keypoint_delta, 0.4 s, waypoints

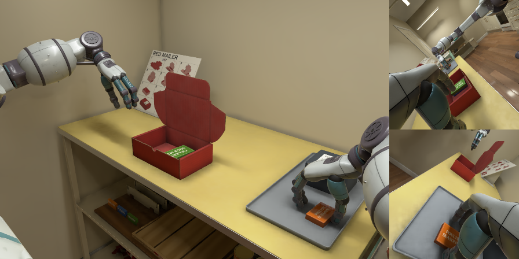R 311 502 665, 5 100 4, -69 0 72, 70, tips 21 12 153, 30 103 155, 6 103 155. L -256 370 1096, 28 95 -9, -65 27 71, 77, tips 22 -9 153, 30 -106 155, 6 -107 154. Base. Camera 1377, 0 40 92, 100 0 0

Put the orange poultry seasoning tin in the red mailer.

R501502498498500504504499497t500504500i500498500m500496500 L500500500t500500500i500500500 B500500500
